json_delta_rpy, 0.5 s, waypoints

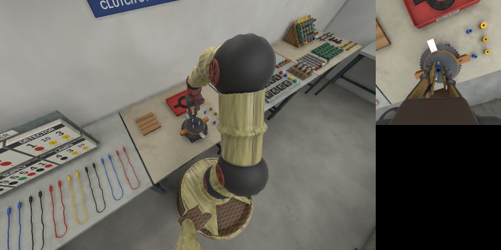R 447 -164 177, 0 0 -100, -32 -95 0, 16. Camera 33 151 880, 44 -29 -85, -55 -83 0

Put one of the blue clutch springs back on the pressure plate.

{"arm": {"position": {"x": -1.9, "y": -0.8, "z": -22.7}, "rotation": {"roll": 0.0, "pitch": 0.1, "yaw": 0.0}, "grip": 0.09}}
